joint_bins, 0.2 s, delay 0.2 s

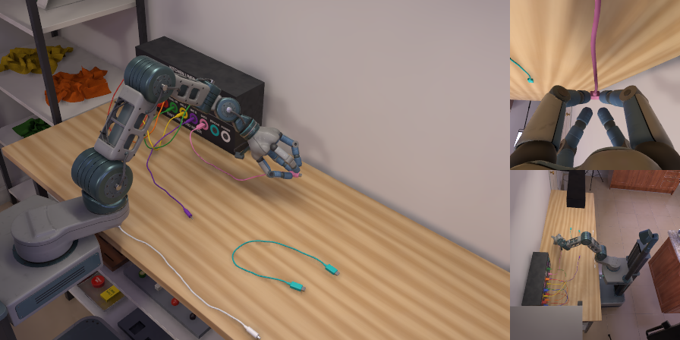R joints 21 -19 32 101 46 12 -7, 687 -313 117, 33 -72 -61, 82 -9 56, 24, tips 0 -23 157, 23 0 157, 0 20 156, -19 0 156. Torso joints 574. Base. Camera -324 -940 1026, 63 48 -62, 64 -77 5

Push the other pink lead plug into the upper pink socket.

139 117 96 160 108 116 112 10 128 130 127 126 128 127 128 127 128 130 128 127 128 128 128 128
